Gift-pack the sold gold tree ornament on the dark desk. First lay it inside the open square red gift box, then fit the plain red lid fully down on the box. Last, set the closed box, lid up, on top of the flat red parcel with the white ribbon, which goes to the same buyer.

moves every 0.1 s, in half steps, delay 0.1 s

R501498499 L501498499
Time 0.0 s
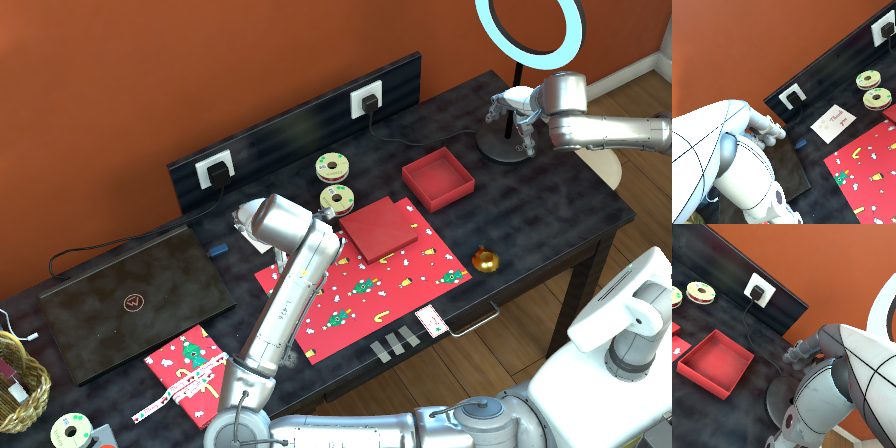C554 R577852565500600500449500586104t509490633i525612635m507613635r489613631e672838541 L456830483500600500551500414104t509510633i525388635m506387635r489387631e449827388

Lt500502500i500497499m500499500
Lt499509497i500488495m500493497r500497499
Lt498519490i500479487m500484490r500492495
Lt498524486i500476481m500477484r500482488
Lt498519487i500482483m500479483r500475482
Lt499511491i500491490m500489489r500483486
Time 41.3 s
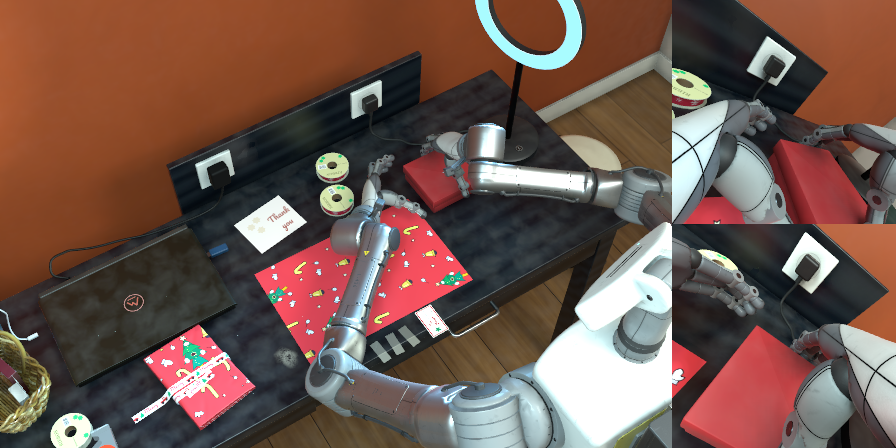C554 R546899577500600501451499587104t507477627i525622629m507621631r489620627e643865532 L526895567586533539543498410104t506533619i525366620m506365620r489365616e487877436

Rt497509503
Rt497509503
Rt497509503
Rt497509503 L503498500t500498501m500501500r500502501
Rt497509503 L514502505t500499502i500501501m500502501
Rt497509503r500496502 L527506509500498500500t500498504i500502502m500502502r500502502
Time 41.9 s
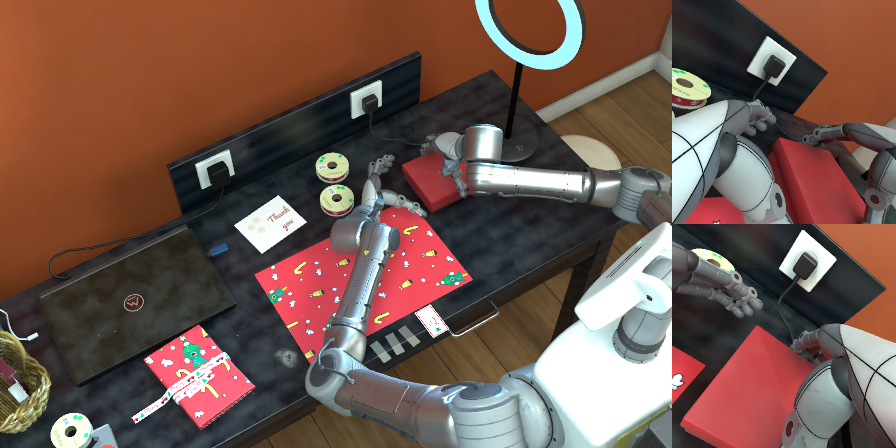C554 R545899577500600501453499588104t507478627i525622629m507621631r489620627e642865532 L526896568586533540543498410104t506532620i525366620m506366620r489366617e487877436

Rt496509503 L532508510t500497503i500502501m500501500r500502502
Rt496509503 L530508511501498501500t499491505i500505503m500503501r500503503
Rt496509503r500495502 L526506510t500498501i500503502m500502502r500502502
Rt496509503 L522504506t499496502i500503502m500501501
Rt496510503r500494502 L511502502t499497502i500501500r500503503
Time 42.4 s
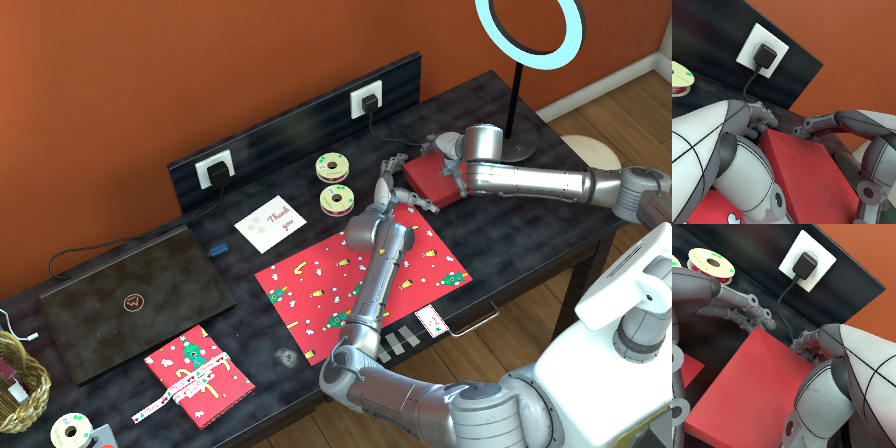C554 R545899577500600501453499588104t507477627i525622629m507621631r489621628e643865532 L533898571585534540543498410104t507529623i525371623m506369623r489369620e494880439

Rt496510503 L507500501t499496502
Rt496509503 Lt499496501
Rt496509503 Lt499497502i500499500r500501500
Rt496509503 Lt499497501i500500501m500501501r500501500
Rt496510503 Lt499496502i500503502m500503502r500503502
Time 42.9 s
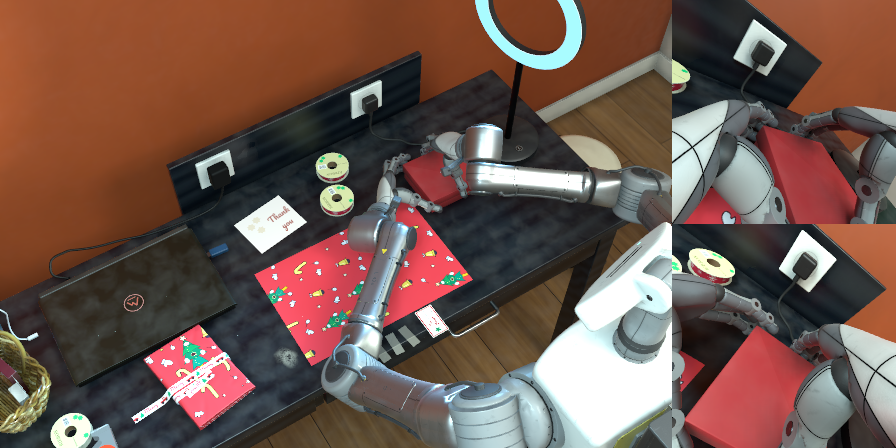C554 R545899577500600501453499588104t507477627i525622629m507621631r489620628e643865532 L534898571585534540543498410104t507526626i525371623m506369623r489372622e494881439

Rt496510503 Lt499494503i500504502
Rt496510503 Lt499492503i500504502m500503501
Rt496509503 Lt499492503
Rt496509503 Lt499493503m500501501r500501500
Rt495509503 Lt499493503i500501501m500501501r500501501
Rt495509503 Lt499493503i500501501
Rt495509503 Lt499493503
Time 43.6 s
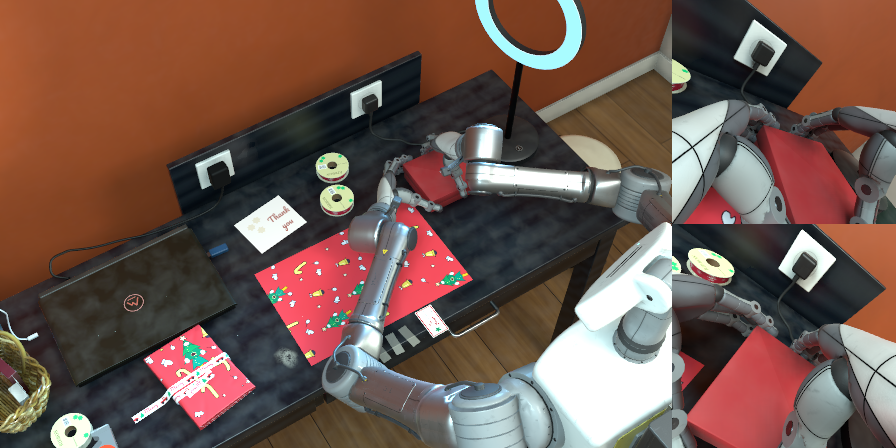C554 R545899577500600501453499588104t507478628i525622629m506621631r489620628e643865532 L534898571585534540543499410104t507522627i525376627m506374625r489376625e494881439

Rt495510503 Lt499493502
Rt495510503 Lt499493502
Rt495510503 Lt499493503i500502501r500501500
Rt495509502 Lt499492503i500503502m500502502
Rt495509502 Lt499490504i500504502
Rt494509502m501495501r501494502 Lt499489503m500502501
Rt494508502i500496502 Lt499488504i500505502r500501501
Rt494508502 Lt499487504m500502500
Rt494508502 Lt499487504i500507503m500502501
Rt494508502i500495502 Lt499486504i499508503m500503501r500501500
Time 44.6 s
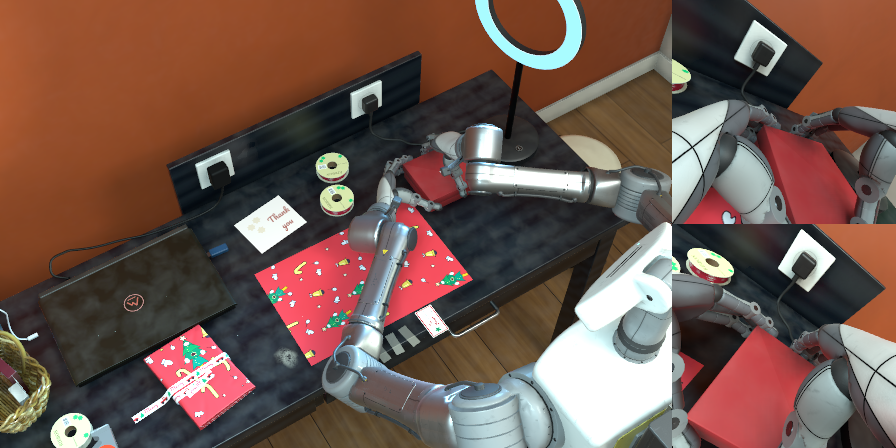C554 R545899578500600501454499589104t508479628i525622629m507620631r489620628e642865532 L534898571585534541544499410104t508518628i525377628m506377627r489379626e495881439

Rt494508502 Lt498485504
Rt493508502 Lt498484504i499509503m500504501r500501501
Rt493508502 Lt498483504i499510503
Rt493508502 Lt498482505i499511504
Rt493508502 Lt498482505m501505502
Rt493508502 Lt498481505i499511504
Rt493508502 Lt498479505i499512504
Rt493509502 Lt498478505m500505501
Rt492508502 Lt497477505i499513504
Rt492508501m501495501 Lt497477505i499514504m500506501
Rt492508501 Lt497476505i499515504
Rt492507501 Lt497475505m500507501
Rt492510501i500492504m501491503r501494502 Lt497473505i499515505
Rt492510501 Lt497472505i499516505
Rt492510501 Lt497471505i499517505
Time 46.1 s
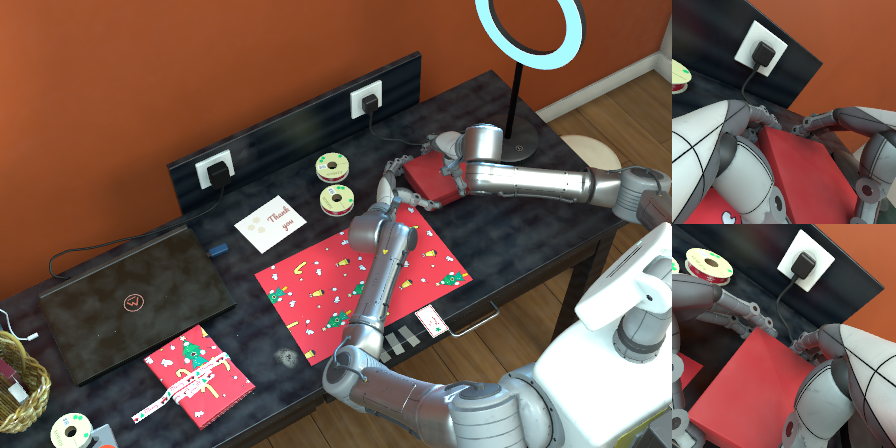C554 R545898578500600501454499589104t508482628i525622630m507620632r489620628e642865532 L534898571585534541544499410104t508516629i525378628m507378628r489379627e495881439

Rt491508501 Lt497470505i499518505m500508502
Rt491508501 Lt497470505
R501498499500500500500t491508501r501493502 Lt497471505
Rt491509501i501491503 Lt497471505
Rt491509501 Lt496471505
Rt491509501i500492503 Lt496471505
R501498499500500500500t491509501 Lt496471505
Rt490509501 Lt496471504
Rt490509501r500494502 Lt496471505
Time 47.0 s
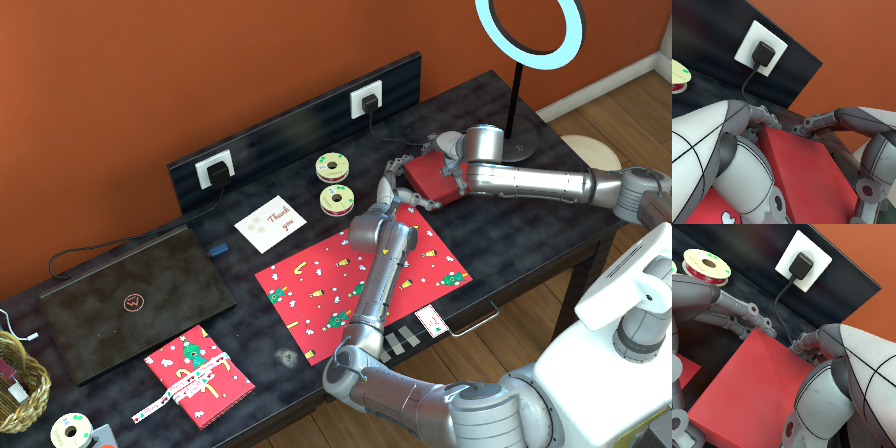C554 R546898578499600502454498589104t508482628i525622630m507619632r489619628e643865532 L534898571585534541544498410104t508515629i526378628m507378628r489379627e495881439

R500498497t490509501 Lt496471505
Rt491509501i500493503m500493502r500494502 Lt496471505
Rt496504501i500497502m500497501r500497501 Lt496471505
Rt500499500i500500499m500500499r500500499 Lt496471505
Rm500500499r500500499 Lt496471505
Rt500500499i500500499m500500499r500501499 Lt496471505
Rt500499499m500501499 Lt496471505
Rt500498499i500502499m500502499r500502499 Lt496471505
Rt499493498i500506496m500506495r500506496 Lt496471505
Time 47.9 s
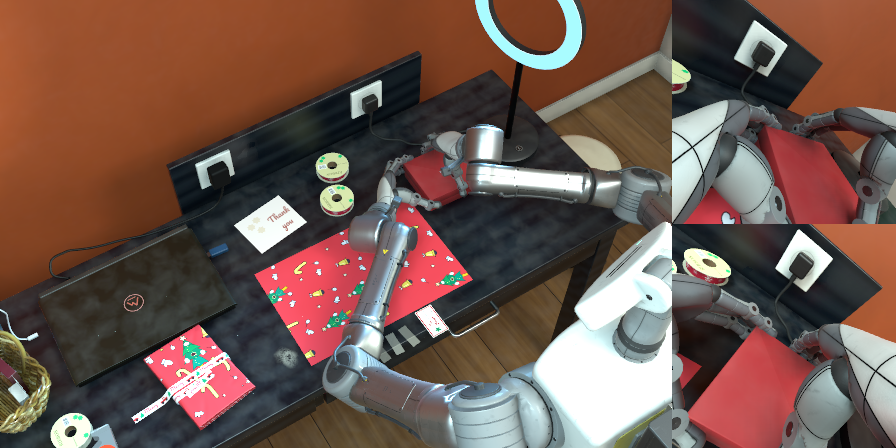C554 R546899578499600502454498589104t508479627i525624628m507622631r489622627e643865532 L534898571585534541544499410104t508516629i526378628m507378628r489379627e495881439

Rt499492498i500506496m500507495r500508494 Lt496471505
Rt499496499i500503497m500505496r500505496 Lt496471505
Rt500500499 Lt496471505
R500488497499498499500i500499500 Lt496471504m500509501r500501500
R498472496497498497500t500501500 Lt496471504
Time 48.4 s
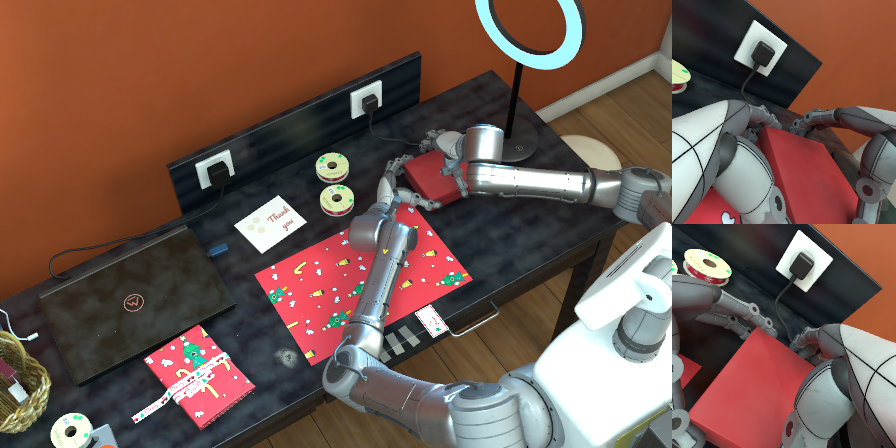C554 R546898578499600501454498589104t507474626i525629624m507629625r489629621e643865532 L534898571585534541544499410104t508516629i526378628m507377628r489379627e495881439

R497446494 Lt496471505
R498422496m499499500 Lt496471505r500505502
R500408497 L500494497t496471505
R501406499 L500490497t496471505i498518505r500504501
R501422499e489458517 L501488499t495471505r500501500
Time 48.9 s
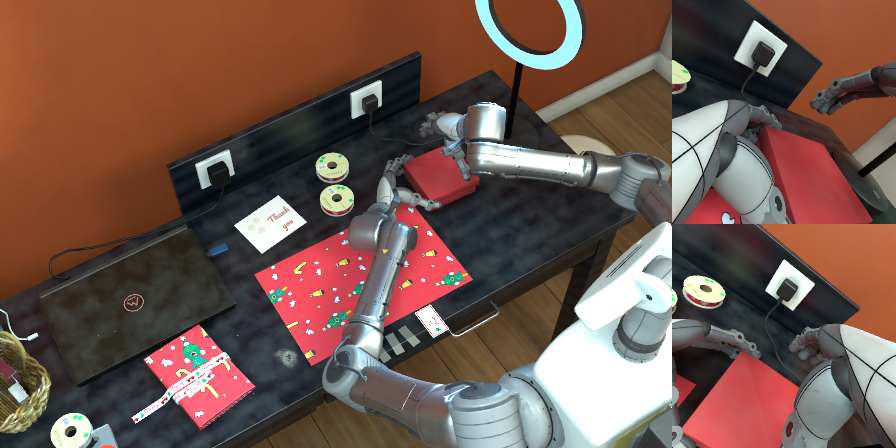C554 R545878577500600500454500589104t507475626i525628624m506628625r489629621e640856536 L534898571585534541544499410104t508516629i526378628m507378628r489380628e495881439

R500442497e491466513 L503486497t495471505r501501500
R500468497 L503486497t495471505r501504501
L500486497t495471505
R501496499 L500488497t495471505
Lt495471505i497518505r501505501
